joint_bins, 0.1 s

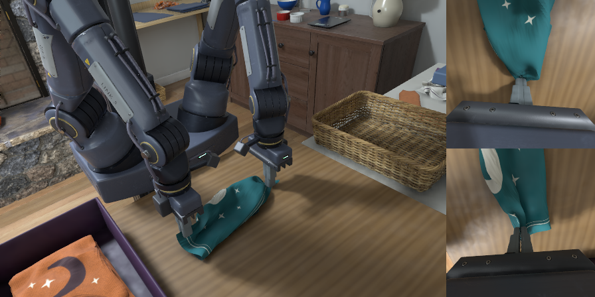R joints -33 37 -26 116 -8 34 -72, 398 -135 40, 0 0 -100, 100 0 0, 2. L joints -29 40 -19 119 -15 28 -67, 385 124 13, 0 0 -100, -100 6 0, 0. Torso joints 461. Base. Camera 860 -319 558, -69 46 -55, 60 79 -10

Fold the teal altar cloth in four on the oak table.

128 128 128 128 128 128 128 2 127 126 128 128 128 130 128 3 128 128 128 128
